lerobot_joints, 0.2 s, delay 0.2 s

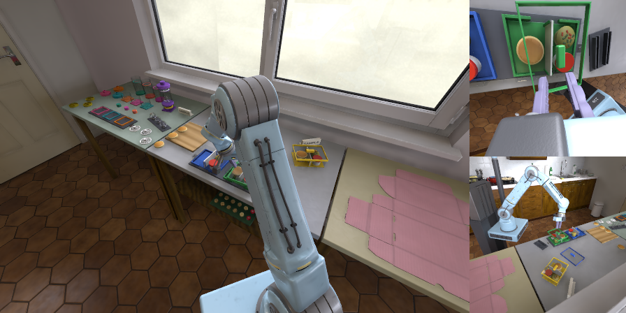R joints -11 34 -6 103 -40 59 40, 556 -19 908, -4 -37 -93, -56 -76 33, 26. Torso joints 467. Base. Head -18 42. Camera 20 159 1462, 71 -23 -67, -31 -95 0
{"j1.pos": -10.6, "j2.pos": 33.6, "j3.pos": -6.5, "j4.pos": 103.3, "j5.pos": -39.6, "j6.pos": 58.6, "j7.pos": 40.3, "grip.pos": 36, "t1.pos": 467.3, "forward.pos": 0.0, "left.pos": 0.0, "turn_left.pos": 0.0, "pan.pos": -18.0, "tilt.pos": 42.0}

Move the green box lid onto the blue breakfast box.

{"j1.pos": -19.9, "j2.pos": 38.6, "j3.pos": -10.1, "j4.pos": 99.1, "j5.pos": -50.5, "j6.pos": 73.5, "j7.pos": 36.1, "grip.pos": 36, "t1.pos": 467.3, "forward.pos": 0.0, "left.pos": 0.0, "turn_left.pos": 0.0, "pan.pos": -18.0, "tilt.pos": 42.0}
